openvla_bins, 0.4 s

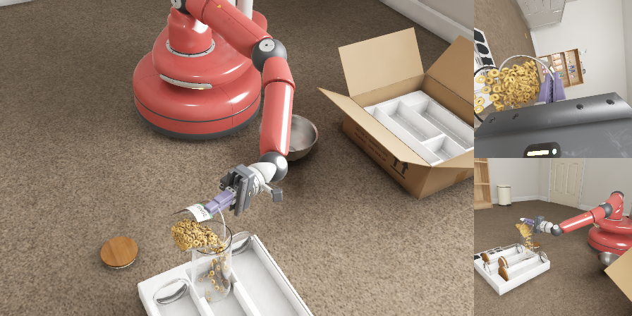R -59 113 1079, -66 41 -63, 12 -77 -63, 3. Camera 1138, 3 -74 -67

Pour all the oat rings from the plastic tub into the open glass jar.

133 128 132 120 120 137 1
